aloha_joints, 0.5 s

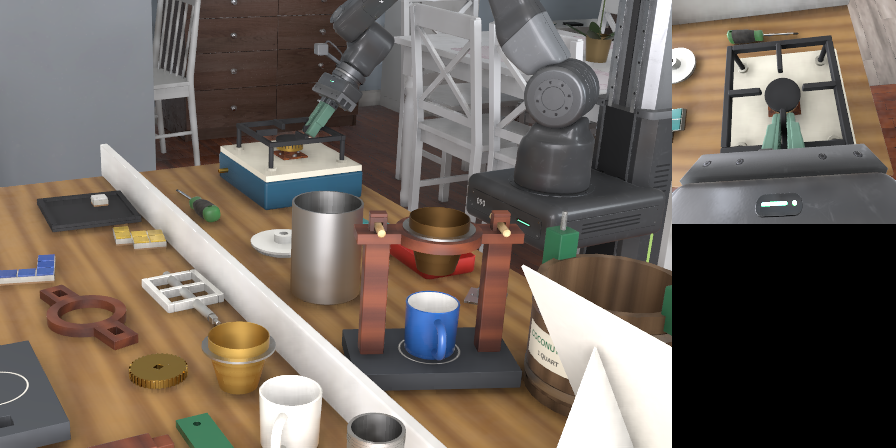R joints 57 39 95 57 38 80, 394 -376 901, 62 0 -79, -1 -100 0, 8. Torso joints 453. Base. Camera 1314 1323 1403, -47 -81 -34, -87 49 4
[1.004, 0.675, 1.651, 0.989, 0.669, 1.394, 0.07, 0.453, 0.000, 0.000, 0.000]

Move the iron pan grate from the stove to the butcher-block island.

[0.960, 0.493, 1.707, 0.870, 0.718, 1.584, 0.00, 0.453, 0.000, 0.000, 0.000]
